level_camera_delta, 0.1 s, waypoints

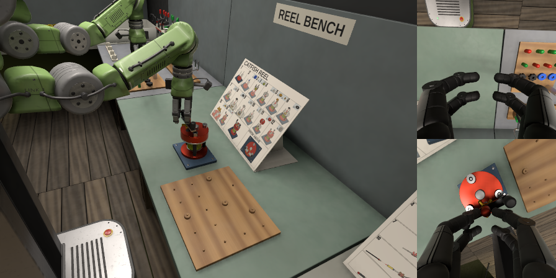R -64 424 723, 0 100 0, -2 0 -100, 19, tips 19 -17 147, 18 17 146, -18 16 146, -18 -17 146. L -297 384 1140, 0 100 0, -43 0 90, 22, tips 18 19 130, 18 -19 131, -18 -19 131, -18 19 131. Base. Camera 588, 3 57 82, 100 -6 0

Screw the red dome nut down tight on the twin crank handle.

R501499500500500500499t500502499i500499500m500500500r500501500 L500500500500500500499t500500500i500500500m500500500r500500500 B500500500
